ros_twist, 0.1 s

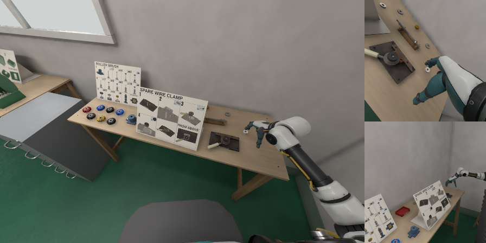R 454 -411 116, 0 0 -100, 100 4 0, 96, tips 15 -12 123, 24 105 124, 6 106 125, -10 40 66, -21 39 59. Base. Camera 91 -11 656, 68 -4 -74, -6 -100 0

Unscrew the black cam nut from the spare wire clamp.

twist: {linear: {x: 0.000, y: 0.000, z: 0.000}, angular: {x: 0.00, y: 0.00, z: 0.00}}
gripper: {position: 0.096}
thumb: {thumb_x: 0.000, thumb_y: 0.000, thumb_z: 0.000}
index: {index_x: 0.000, index_y: 0.000, index_z: 0.000}
middle: {middle_x: 0.000, middle_y: 0.000, middle_z: 0.000}
ring: {ring_x: 0.000, ring_y: 0.000, ring_z: 0.000}
little: {little_x: 0.000, little_y: 0.000, little_z: 0.000}
cmd_vel: {linear: {x: -0.053, y: -0.174}, angular: {z: 0.47}}
